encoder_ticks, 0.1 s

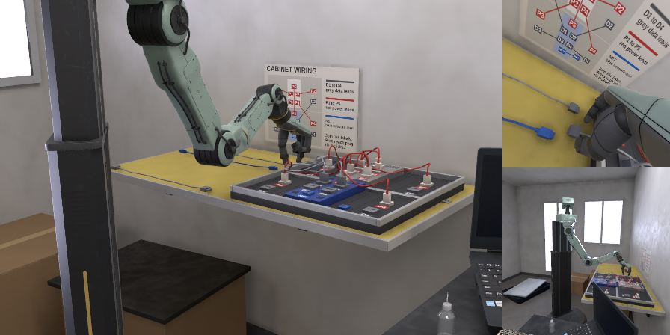R joints -52 27 87 -12 -80 22, 512 510 44, -3 2 -100, 88 47 -1, 20, tips 19 29 148, 20 84 150, 8 53 90, -13 48 79. Torso joints 671. Base. Camera 61 -1481 531, 15 96 -24, 99 -16 -2
1459,2357,3033,1906,1142,2303,20,19,29,148,20,84,150,8,53,90,-13,48,79,671,0,0,2048

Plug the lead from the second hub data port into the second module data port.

1456,2350,3015,1904,1169,2313,20,19,30,148,20,84,150,8,53,90,-13,48,80,672,0,0,2048
